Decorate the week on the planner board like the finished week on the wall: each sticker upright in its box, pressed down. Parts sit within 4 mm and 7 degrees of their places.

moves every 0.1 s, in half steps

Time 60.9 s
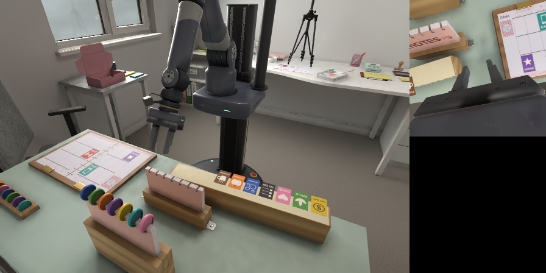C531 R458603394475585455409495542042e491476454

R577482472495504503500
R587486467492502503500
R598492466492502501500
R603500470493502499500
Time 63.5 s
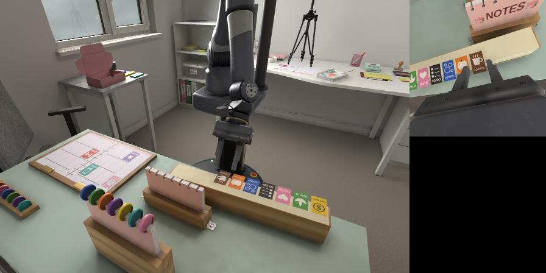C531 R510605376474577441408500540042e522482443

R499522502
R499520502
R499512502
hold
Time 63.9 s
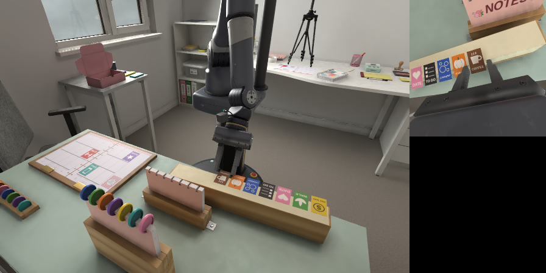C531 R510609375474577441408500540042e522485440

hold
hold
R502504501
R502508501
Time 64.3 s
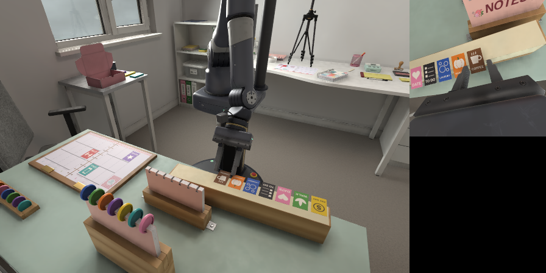C531 R511610375474577441408500540042e522485439

R500508500
R499506502
hold
R499500502
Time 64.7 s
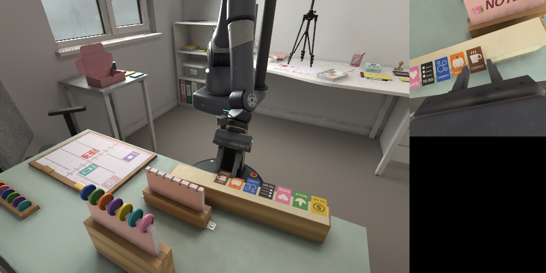C531 R511611375474577441408500540042e522487438

hold
R499498502500500500484
hold
hold
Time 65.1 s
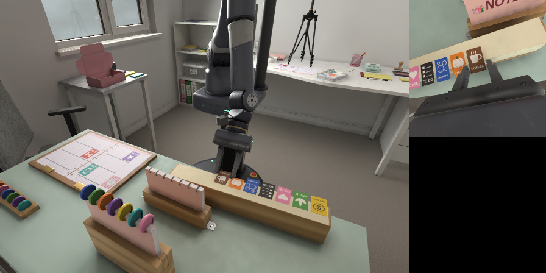C531 R511611375474577441408500540042e522487438

hold
hold
hold
hold
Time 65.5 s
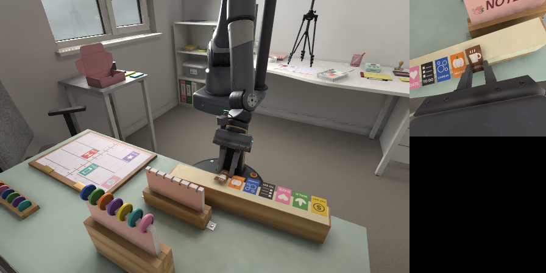C531 R511611375474577441408500540027e522487438

hold
hold
hold
hold
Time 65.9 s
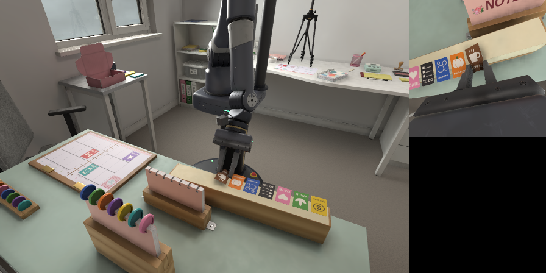C531 R511611375474577441408500540026e522487438

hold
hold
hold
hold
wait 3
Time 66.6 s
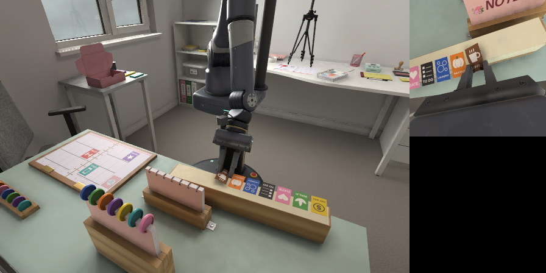C531 R511611375474577441408500540026e522487438

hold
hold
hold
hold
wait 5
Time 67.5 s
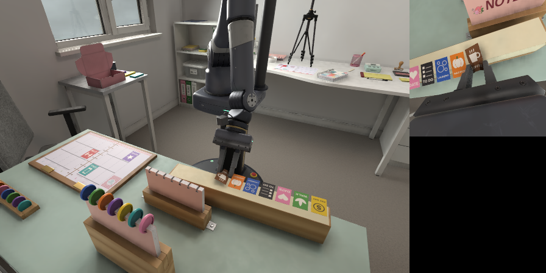C531 R511611375474577441408500540026e522487438

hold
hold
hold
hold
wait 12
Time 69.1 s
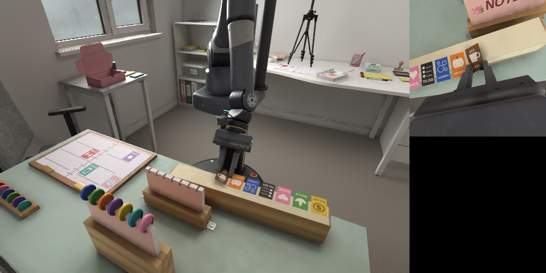C531 R511611375474577441408500540026e522487438

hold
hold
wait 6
R500498503497500500500
hold
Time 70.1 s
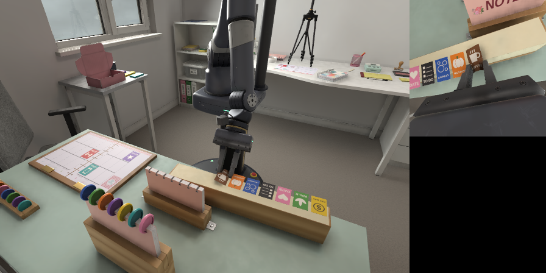C531 R511611375474576441408500540026e522487438

R499498502
R499496502
R499492502
R499484502
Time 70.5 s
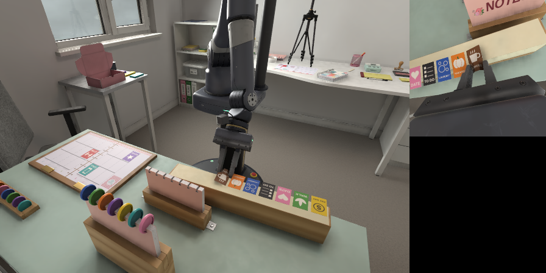C531 R511610375474576441408500540026e522486439

R499474502
R499464502501500498500
R500460503
R497464503
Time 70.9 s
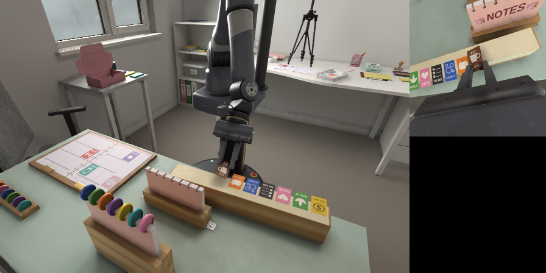C531 R511603375475577441408500540026e522481444

R499474502
R499486502
hold
R499498502
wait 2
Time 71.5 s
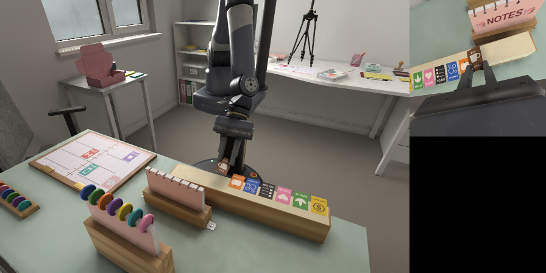C531 R511600375475577441408500540026e521479446

R496506505
R491514508
R488522508
R490528505
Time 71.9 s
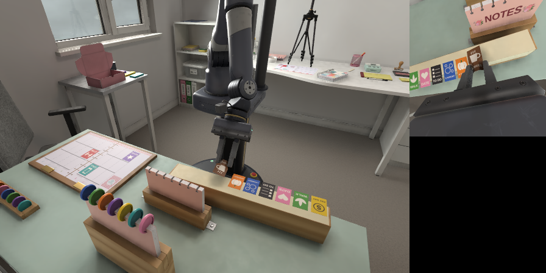C531 R509603376475577441408500540026e521481444

R493532505
R496530502
R497524503
R499516502
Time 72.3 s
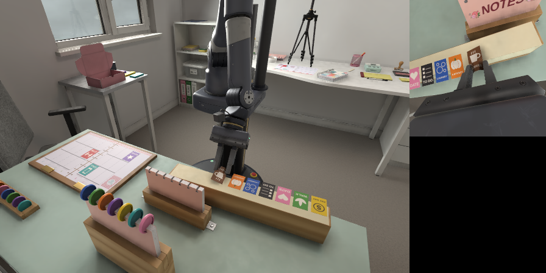C531 R508610376475577441408500540026e521485439

R499508502
R499504502500500500516
hold
hold
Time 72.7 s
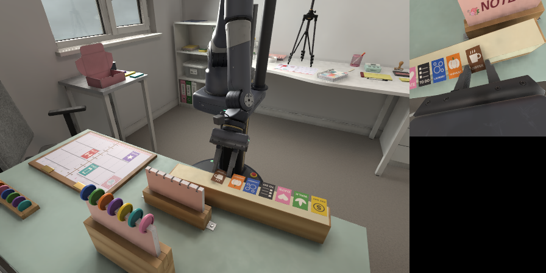C531 R508611376474577441408500540040e521486438

R500498503
hold
R500492503
R500486503
